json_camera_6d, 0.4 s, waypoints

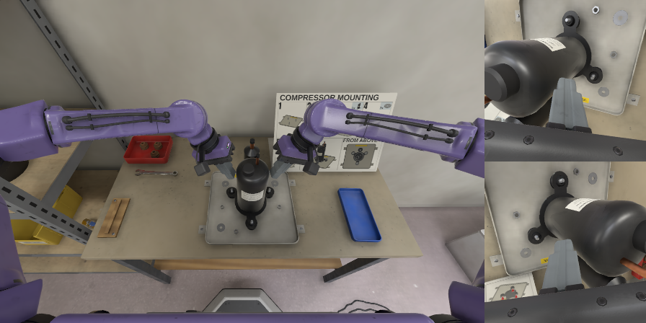R 96 32 584, -42 61 67, -89 -14 -43, 0. L -34 34 584, 41 62 67, -90 14 41, 0. Base. Head 0 52. Camera 664, 0 -62 -79
{"right": {"position": [0.096, 0.032, 0.584], "rotation": [0.170, 0.778, -0.605, -0.893, -0.137, -0.428], "gripper": 0.000}, "left": {"position": [-0.034, 0.034, 0.584], "rotation": [-0.160, 0.775, -0.611, -0.899, 0.142, 0.414], "gripper": 0.000}, "base": [0.000, 0.000, 0.000], "head": [-0.001, 0.908]}

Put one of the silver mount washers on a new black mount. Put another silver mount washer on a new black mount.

{"right": {"position": [0.122, 0.035, 0.618], "rotation": [0.545, 0.737, -0.400, -0.770, 0.250, -0.588], "gripper": 0.000}, "left": {"position": [-0.061, 0.037, 0.615], "rotation": [-0.504, 0.751, -0.426, -0.796, -0.213, 0.566], "gripper": 0.000}, "base": [0.000, 0.000, 0.000], "head": [0.002, 0.905]}
